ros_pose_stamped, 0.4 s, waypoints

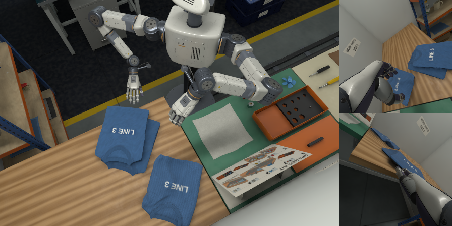R 286 -302 787, 29 8 -95, 91 29 30, 29, tips 56 104 74, 27 143 97, 4 153 102, -18 145 97, -40 123 85. L 532 65 1217, 1 0 -100, -81 59 -1, 60, tips 15 -9 124, 21 -84 126, 4 -84 125, -12 -84 122, -27 -87 110. Base. Camera 967 191 2201, -39 -16 -91, -29 95 -4
right_pose: {position: {x: 0.2862, y: -0.3017, z: 0.7865}, orientation: {x: 0.583, y: 0.798, z: 0.120, w: 0.092}}
right_gripper: {position: 0.0294}
right_thumb: {thumb_x: 0.0555, thumb_y: 0.1038, thumb_z: 0.0742}
right_index: {index_x: 0.0271, index_y: 0.1432, index_z: 0.0969}
right_middle: {middle_x: 0.0039, middle_y: 0.1532, middle_z: 0.1023}
right_ring: {ring_x: -0.0175, ring_y: 0.1449, ring_z: 0.0973}
right_little: {little_x: -0.0397, little_y: 0.1229, little_z: 0.0852}
left_pose: {position: {x: 0.5322, y: 0.0652, z: 1.2172}, orientation: {x: -0.452, y: 0.892, z: -0.002, w: 0.003}}
left_gripper: {position: 0.0597}
left_thumb: {thumb_x: 0.0146, thumb_y: -0.0093, thumb_z: 0.1242}
left_index: {index_x: 0.0211, index_y: -0.0840, index_z: 0.1255}
left_middle: {middle_x: 0.0037, middle_y: -0.0840, middle_z: 0.1249}
left_ring: {ring_x: -0.0122, ring_y: -0.0843, ring_z: 0.1217}
left_little: {little_x: -0.0275, little_y: -0.0866, little_z: 0.1095}
base: {forward: 0.0000, left: 0.0000, turn_left: 0.000}

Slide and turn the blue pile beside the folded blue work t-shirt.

right_pose: {position: {x: 0.2968, y: -0.2784, z: 0.7794}, orientation: {x: 0.590, y: 0.793, z: 0.119, w: 0.093}}
right_gripper: {position: 0.0295}
right_thumb: {thumb_x: 0.0553, thumb_y: 0.1042, thumb_z: 0.0742}
right_index: {index_x: 0.0268, index_y: 0.1431, index_z: 0.0976}
right_middle: {middle_x: 0.0039, middle_y: 0.1533, middle_z: 0.1022}
right_ring: {ring_x: -0.0175, ring_y: 0.1450, ring_z: 0.0971}
left_pose: {position: {x: 0.5326, y: 0.0652, z: 1.2170}, orientation: {x: -0.452, y: 0.892, z: -0.002, w: 0.003}}
left_gripper: {position: 0.0600}
left_thumb: {thumb_x: 0.0147, thumb_y: -0.0091, thumb_z: 0.1242}
left_index: {index_x: 0.0211, index_y: -0.0842, index_z: 0.1255}
left_middle: {middle_x: 0.0038, middle_y: -0.0842, middle_z: 0.1249}
left_ring: {ring_x: -0.0121, ring_y: -0.0845, ring_z: 0.1217}
